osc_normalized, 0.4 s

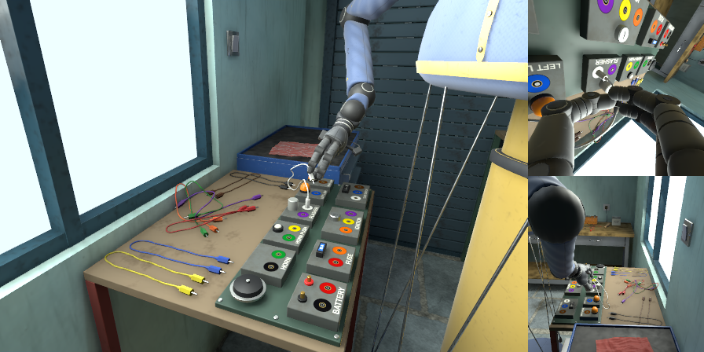R 365 -257 124, 58 54 -61, 12 68 72, 0, tips 0 -12 159, 15 -2 157, -15 16 162. Base. Camera 600 580 453, -10 -93 -36, -99 10 1

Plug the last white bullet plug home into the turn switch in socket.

[-0.374, -0.078, -0.019, -0.597, -0.400, 0.305, 1.00, 0.000, 0.000, 0.000, 0.000, 0.000, 0.000, 0.000, 0.000, 0.000, 0.000, 0.000, 0.000]
